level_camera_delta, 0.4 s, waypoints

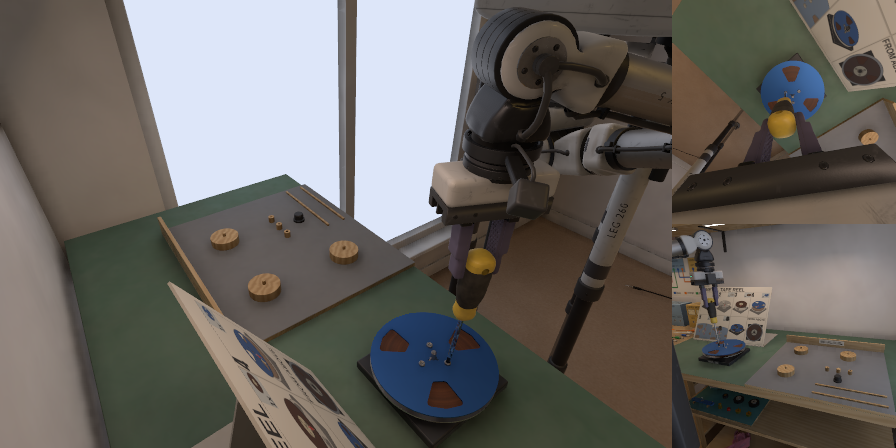R 154 288 356, 0 100 1, -99 0 -16, 31. Camera 520, -1 55 84, 100 1 0

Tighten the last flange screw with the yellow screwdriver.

R497502499500550500491
